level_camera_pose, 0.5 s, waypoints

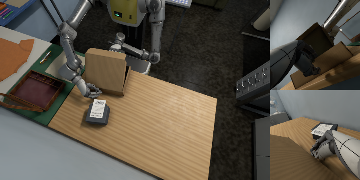R -235 766 343, 65 74 14, 21 0 -98, 0, tips 18 45 134, 25 56 136, 7 54 135, -11 55 132. L -174 759 595, -15 54 -83, 10 84 53, 39, tips 14 -23 134, 25 -78 136, 7 -78 135, -12 -79 131. Base. Camera 812, 1 90 43, 100 -1 0
R441691336565574514521500402000t500500500i500500500m500500500r500500500 L457690399485554417510584553039t500500500i500500500m500500500r500500500 B500500500

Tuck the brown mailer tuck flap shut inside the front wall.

R432685336t500503499i500497499 L458686401483551416510586550038t500499500m500501500r500501500
